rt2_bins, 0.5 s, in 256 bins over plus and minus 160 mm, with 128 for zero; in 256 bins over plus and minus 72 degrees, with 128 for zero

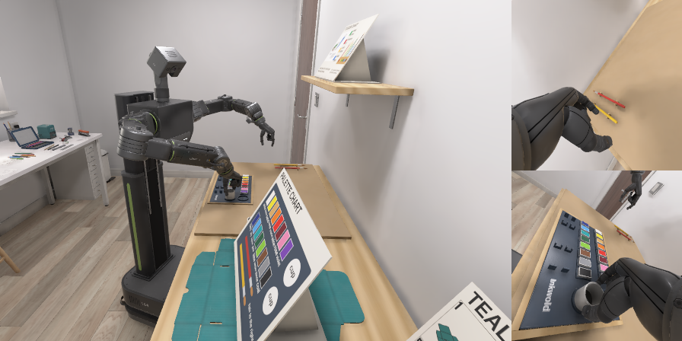R 455 -126 51, -2 0 -100, 17 99 -1, 23, tips 12 14 104, 12 60 105, 5 38 53, -8 36 47, -18 35 43. L 461 340 140, 0 0 -100, -100 2 0, 27, tips 12 -12 105, 13 -67 106, 6 -36 62, -8 -34 55, -18 -33 50. Base. Camera 921 -1113 563, -32 88 -36, 94 35 3

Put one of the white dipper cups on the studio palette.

0 129 128 129 128 128 128 172 128 114 130 126 140 130 128 128 128 128 128 128 128 128 128 128 128 128 128 128 128 168 128 128 128 128 128 128 128 128 128 128 128 128 128 128 128 128 128 128
